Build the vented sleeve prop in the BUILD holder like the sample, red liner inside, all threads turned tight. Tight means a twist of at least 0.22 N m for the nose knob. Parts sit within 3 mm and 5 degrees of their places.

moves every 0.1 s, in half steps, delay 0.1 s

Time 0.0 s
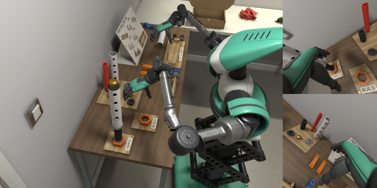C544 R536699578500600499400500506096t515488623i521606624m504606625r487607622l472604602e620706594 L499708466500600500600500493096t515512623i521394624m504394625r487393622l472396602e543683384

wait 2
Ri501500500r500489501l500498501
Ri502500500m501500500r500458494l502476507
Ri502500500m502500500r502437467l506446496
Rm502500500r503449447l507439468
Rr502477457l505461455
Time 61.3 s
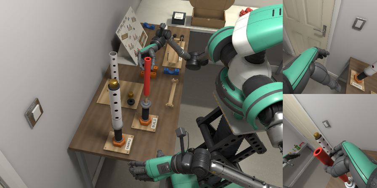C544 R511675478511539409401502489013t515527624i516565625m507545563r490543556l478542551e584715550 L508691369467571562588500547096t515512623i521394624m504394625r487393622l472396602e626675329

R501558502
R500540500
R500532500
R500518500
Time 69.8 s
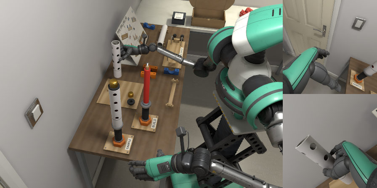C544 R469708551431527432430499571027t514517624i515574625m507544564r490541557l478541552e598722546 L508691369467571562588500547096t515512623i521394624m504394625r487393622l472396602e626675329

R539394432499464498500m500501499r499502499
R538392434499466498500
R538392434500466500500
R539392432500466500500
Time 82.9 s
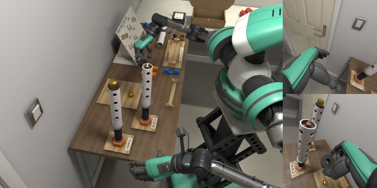C544 R507682506503598479414491449027t515517624i514573625m507545563r490543556l478542551e584682575 L508691369467571562588500547096t515512623i521394624m504394625r487393622l472396602e626675329

R506402452502500495500e409478458
R499406440504502494500e395476440
R491414432507500495500
R486434434507500495500
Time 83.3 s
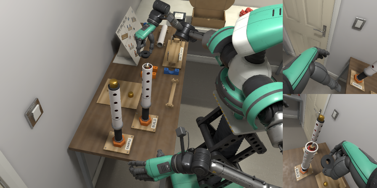C544 R508663496507598482414496450027t515517624i514573625m507545563r490543556l478542551e567676568 L508691369467571562588500547096t515512623i521394624m504394625r487393622l472396602e626675329

R482458447506500498500
R489480470
R496492491500500500500
Rt502537489
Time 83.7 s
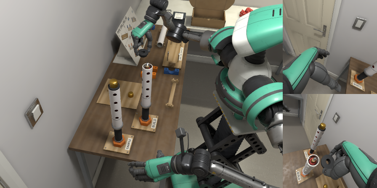C544 R506656487509599485414500450027t515517624i514573625m507545563r490543556l478542551e553670556 L508691369468571562588499547096t515512623i521394624m504394625r487393622l472396602e626675329

hold
hold
R501500497
R508500484e498490501
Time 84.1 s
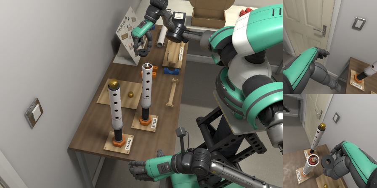C544 R506656487509598485414500449027t514517624i515573625m507545563r490543556l478542551e553670556 L508691369467571562588500547096t515512623i521394624m504394625r487393622l472396602e626675329

R518500466e499484503
R525502457e493486494
R525504455e491494489
R517518467
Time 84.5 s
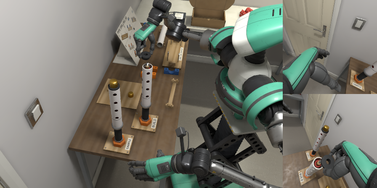C544 R509656481509598485414500450027t514517624i515573625m507545563r490543556l478542551e552668556 L508691369467571562588500547096t515512623i521394624m504394625r487393622l472396602e626675329

R508528484
R503534497
R500532500
R501526502
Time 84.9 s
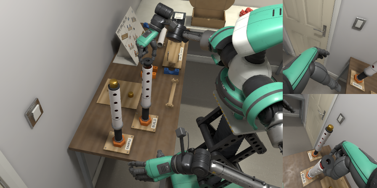C544 R511662477509598485414500450027t514517624i515573625m507545563r490543556l478542551e552670555 L508691369467571562588500547096t515512623i521394624m504394625r487393622l472396602e626675329

R500522500
R500520500
R500518500
hold
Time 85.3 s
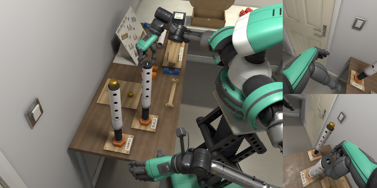C544 R511666477509598485414500450027t514517624i515573625m507545563r490543556l478542551e554673557 L508691369467571562588500547096t515512623i521394624m504394625r487393622l472396602e626675329

R500510500
hold
hold
R498504501t502519496i503482496
R498498501t499500500i500499500
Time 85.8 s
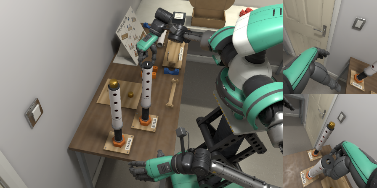C544 R511667477508598485414499450027t514517624i515573625m507545563r490543556l478542551e555673558 L508691369467571562588500547096t515512623i521394624m504394625r487393622l472396602e626675329

Rt500499500i500501500
Rt500499500i499501500
R500498500t501499500i500502500
R502496499t500498500i500502500
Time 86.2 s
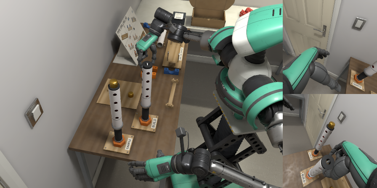C544 R511666477509598485414500450031t514514624i515576625m507545563r490543556l478542551e554673557 L508691369467571562588500547096t515512623i521394624m504394625r487393622l472396602e626675329

R502482499499500503500t500493500i500509500m500499504r500498504l501498502
R503468501498496505500t500494500m500498507r500499503l501497503
R503462503494488518500t501496500i500506500m500498507r500498507l500498505
R504468505488480529500t501500500m500500506l500499504
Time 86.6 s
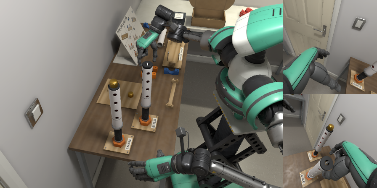C544 R511662477507598484415497448040t514508624i515584625m507543568r490542559l479539553e554672557 L508691369467571562588500547096t515512623i521394624m504394625r487393622l472396602e626675329

R507478506486478534500m500500505r500500504
R508484508485478532500r500500502l501500502
R507488506487480527500r500500502l501500502
R503492503491486519500
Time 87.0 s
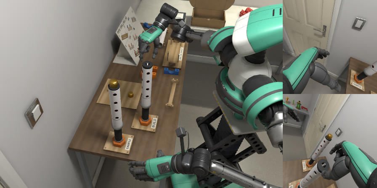C544 R512658478488596474427474437040t515509624i515584625m507543574r490541564l479539557e560674562 L508691369467571562588500547096t515512623i521394624m504394625r487393622l472396602e626675329

R500496500496492510500r500500502l500500502
hold
R500500500500500500500
hold
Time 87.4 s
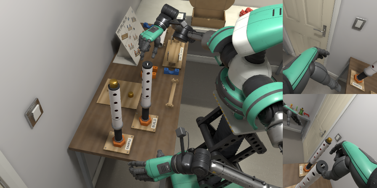C544 R511657478482594471432467435040t515509624i515584625m507543574r490541566l478539560e564676565 L508691369467571562588500547096t515512623i521394624m504394625r487393622l472396602e626675329

hold
Rt515509501i501510499m499501506r500499501
Rt543531494i504528494m498510531r500500517l501499504
Rt554554478i506545483m497552551r497527548l497508529
Rt537569460i508542479m498596530r493579546l488543544
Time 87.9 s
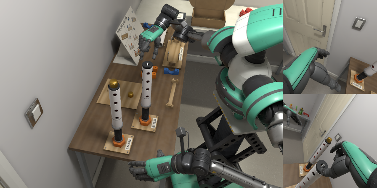C544 R512657478482594471432467435037t533518625i516596624m506544585r490539570l479538561e564676565 L508691369467571562588500547096t515512623i521394624m504394625r487393622l472396602e626675329

Rt502567454i509529479m500594498r493597515l477575524
Rt486544469i506514487r496576483l484571499
Rt489518487i503503497m501517487r500524488l494538487
Rt496500502i497493507m500500499r500504497l500514490
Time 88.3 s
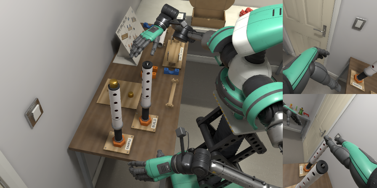C544 R511657478483594471432467435030t566597577i526640600m504645610r483633608l459606598e564676565 L508691369467571562588500547096t515512623i521394624m504394625r487393622l472396602e626675329

Rt496486511i491463525m499463518r501478513l501498501
Rt487472513i490431527m500415506r504430509l506462513
Rt475461507i495423516m502407470r507408474l515427496
Rt467459495i500443501m503438453r506432453l516431468
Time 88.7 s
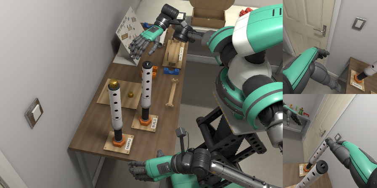C544 R512657478483594471432467435003t555588586i517606624m504606625r484609618l461607597e564676565 L508691369467571562588500547096t515512623i521394624m504394625r487393622l472396602e626675329

Rt476470493i501473496m502479465r503474453l505461460
Rt487485494i500491498l504491475
Rt494494497i500497499m500499494r500499493l504500493
R499502498t497497498i501496499l502500495
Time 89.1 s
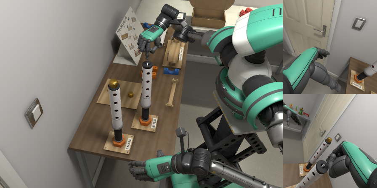C544 R512657478483594471432467435000t524547582i517551625m506544579r490541568l476538564e564676565 L508691369467571562588500547096t515512623i521394624m504394625r487393622l472396602e626675329

R500514485i500498499m500500497
R499528472499498498500i500499500
R499532477
R500528489
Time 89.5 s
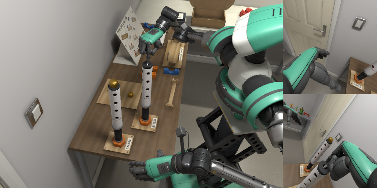C544 R512660475483594471432467435000t521544580i517547624m506544575r490540566l478538560e563677564 L508691369467571562588500547096t515512623i521394624m504394625r487393622l472396602e626675329

R500524500
R501522502
R501522502
R500526500
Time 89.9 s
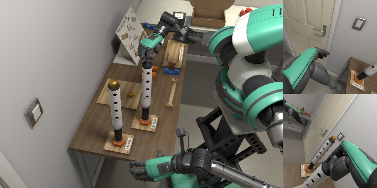C544 R511664474483594470432467435000t521544580i517549625m506544575r490540566l478538560e565679565 L508691369467571562588500547096t515512623i521394624m504394625r487393622l472396602e626675329

R497522499
R496522502i501497499
R496514502i501496499
R496502502i501495498
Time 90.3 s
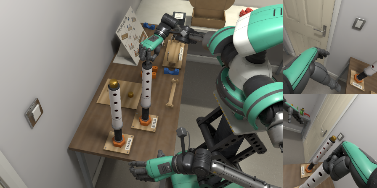C544 R512665474482593469432466435000t521544580i517551626m506544575r490540566l478538560e566680566 L509691369467571562588500547096t515512623i521394624m504394625r487393622l472396602e626675329

R496488500
R494476502i500495498
R487474516i500499500
R483484531i500501501
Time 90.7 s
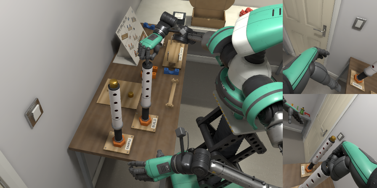C544 R511663474483594470432467434000t521544580i518546624m506544575r490540566l478538560e564679565 L508691369468571562588499547096t515512623i521394624m504394625r487393622l472396602e626675329

R497498540
R516508539i500501500
R519520525
R510524509
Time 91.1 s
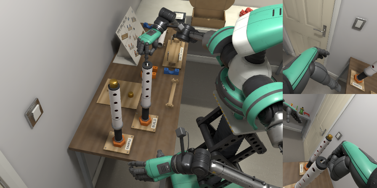C544 R510662481483594470432467434000t521544580i518547624m506544575r490540566l478538560e569678568 L508691369467571562588500547096t515512623i521394624m504394625r487393622l472396602e626675329

R502524499
R498526496
R497526497
R497522499i499502501
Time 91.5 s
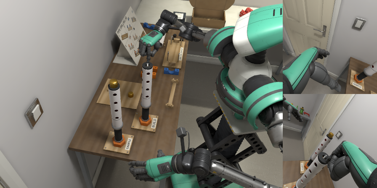C544 R512665482483594470432466435000t521544580i518546624m506544575r490540566l478538560e573678571 L508691369467571562588500547096t515512623i521394624m504394625r487393622l472396602e626675329

R497514499
R497502497i499503501
R497490497i500501500
R500476496
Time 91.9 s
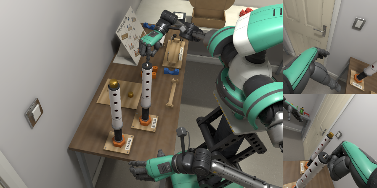C544 R512665482483594470432466435000t521544580i517548625m506544575r490540566l478538560e573678571 L508691369467571562588500547096t515512623i521394624m504394625r487393622l472396602e626675329

R511474489
R520482481i500502501
R518496471i500502501
R510508468
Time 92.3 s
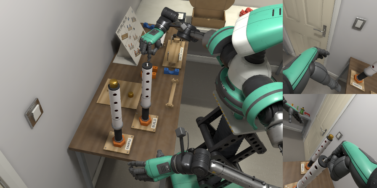C544 R513662480484594470432467434000t521544580i518546624m506544575r490540566l478538560e569677569 L508691369467571562588500547096t515512623i521394624m504394625r487393622l472396602e626675329

R503520477
R501526491
R500526500
R501520502
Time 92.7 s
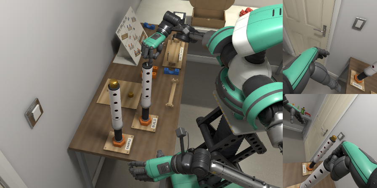C544 R515665476484594470432468434000t521544580i518548625m506544575r490540566l478538560e568678568 L508691369467571562588500547096t515512623i521394624m504394625r487393622l472396602e626675329

R500522500
R497522499502500499500i500497499
R496512500
R496500502
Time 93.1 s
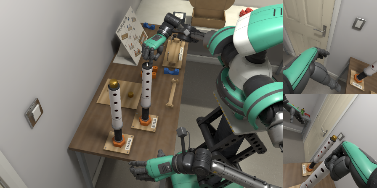C544 R515666476482593469432465435000t521544580i517551625m506544575r490540566l478538560e569679569 L509690369467571562588500547096t515512623i521394624m504394625r487393622l472396602e626675329

R496488500i500495498
R496476500
R486474497i500499500
R476482495i500501501
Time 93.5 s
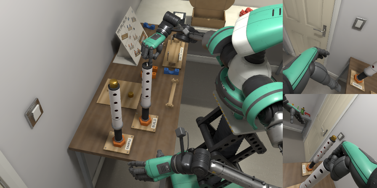C544 R514664476483594470432467434000t521544580i518545624m506544575r490540566l478538560e567678567 L508691369468571562588499547096t515512623i521394624m504394625r487393622l472396602e626675329

R468498501i500502501
R468508507
R480520509
R493526505
